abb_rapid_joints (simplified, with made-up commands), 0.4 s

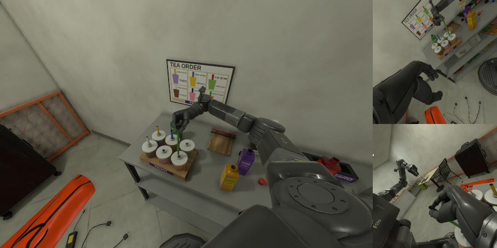R joints 59 51 -58 71 151 -90 -7, 413 -204 309, -78 59 -19, 60 80 0, 0, tips 15 36 125, 16 56 126, 6 44 65, -10 42 58, -22 41 52. L joints 55 77 -24 114 112 -87 -21, 350 313 379, 0 0 -100, -50 87 0, 37, tips 15 -20 124, 24 -73 125, 7 -73 125, -10 -40 66, -22 -39 60. Torso joints 362. Base. Head -30 40. Camera 67 -42 663, 66 -38 -65, -50 -87 0
T_ROB_R: MoveAbsJ [59.4,50.6,-58.3,71.1,151.1,-90.2,-6.6], v10, fine, tool0;
T_ROB_R: g_MoveTo 0.0;
T_ROB_R: Set_thumb [15.2,36.1,124.6];
T_ROB_R: Set_index [16.1,55.5,125.6];
T_ROB_R: Set_middle [6.3,44.2,65.0];
T_ROB_R: Set_ring [-9.8,41.8,57.5];
T_ROB_R: Set_little [-21.9,41.5,51.9];
T_ROB_L: MoveAbsJ [55.4,77.2,-23.9,114.4,111.6,-87.5,-21.2], v10, fine, tool0;
T_ROB_L: g_MoveTo 37.4;
T_ROB_L: Set_thumb [14.6,-20.3,124.1];
T_ROB_L: Set_index [23.5,-72.7,125.4];
T_ROB_L: Set_middle [6.7,-72.7,125.3];
T_ROB_L: Set_ring [-9.7,-40.1,65.9];
T_ROB_L: Set_little [-21.6,-38.6,59.8];
Set_torso [361.6];
Set_base [0.0,0.0,0.0];
Set_head [-30.0,40.0];

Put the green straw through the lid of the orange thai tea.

T_ROB_R: MoveAbsJ [56.8,51.4,-56.2,72.9,150.2,-89.8,-6.6], v30, fine, tool0;
T_ROB_R: g_MoveTo 0.2;
T_ROB_R: Set_thumb [16.1,44.4,122.1];
T_ROB_R: Set_index [17.3,47.7,123.1];
T_ROB_R: Set_middle [6.2,44.2,64.7];
T_ROB_R: Set_ring [-9.9,42.0,57.5];
T_ROB_R: Set_little [-21.5,41.1,52.1];
T_ROB_L: g_MoveTo 37.2;
T_ROB_L: Set_thumb [14.5,-20.5,124.0];
T_ROB_L: Set_index [23.5,-72.6,125.4];
T_ROB_L: Set_ring [-9.8,-40.1,65.5];
T_ROB_L: Set_little [-21.4,-38.6,59.9];
